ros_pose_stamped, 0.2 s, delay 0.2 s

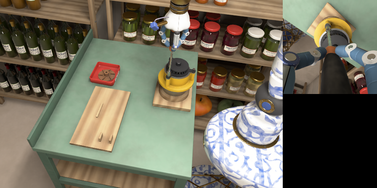R 394 -178 319, 0 -7 -100, 17 -98 7, 18, tips 0 -14 146, 17 9 145, -16 9 146. Base. Camera 386 595 879, 10 -67 -73, -98 -18 3
pose: {position: {x: 0.3943, y: -0.1782, z: 0.3190}, orientation: {x: 0.996, y: 0.087, z: -0.001, w: 0.034}}
gripper: {position: 0.0183}
thumb: {thumb_x: 0.0000, thumb_y: -0.0141, thumb_z: 0.1456}
index: {index_x: 0.0166, index_y: 0.0087, index_z: 0.1451}
middle: {middle_x: -0.0162, middle_y: 0.0090, middle_z: 0.1455}
base: {forward: 0.0000, left: 0.0000, turn_left: 0.000}

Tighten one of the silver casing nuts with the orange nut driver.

pose: {position: {x: 0.3969, y: -0.1791, z: 0.3167}, orientation: {x: 0.918, y: -0.396, z: -0.018, w: 0.030}}
gripper: {position: 0.0035}
thumb: {thumb_x: 0.0000, thumb_y: -0.0080, thumb_z: 0.1427}
index: {index_x: -0.0103, index_y: 0.0036, index_z: 0.1303}
middle: {middle_x: 0.0107, middle_y: 0.0028, middle_z: 0.1306}
base: {forward: 0.0001, left: 0.0001, turn_left: 0.000}
